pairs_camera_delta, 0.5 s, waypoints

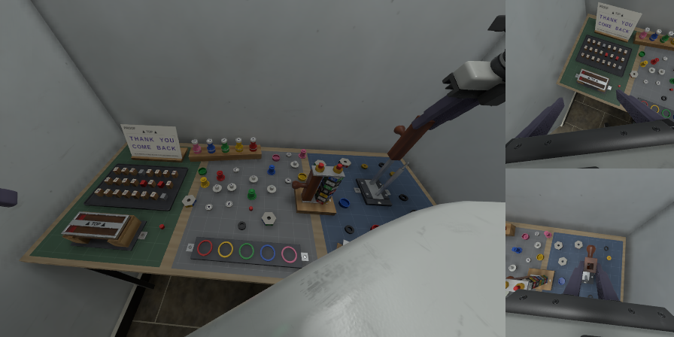R 474 -123 463, 3 34 94, 100 7 -6, 27. L -442 67 238, -16 37 92, 91 -32 28, 128. Base. Head -25 48. Camera 1359, 0 -67 -74

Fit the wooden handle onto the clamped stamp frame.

R: position x=+0 y=+62 z=+69 rotation rx=+0.1 ry=-0.1 rz=+0.0 grip=-27 | L: position x=+0 y=+0 z=+0 | base forward=+0 left=+0 turn_left=+0.0 | head pan=+0.1 tilt=+0.0
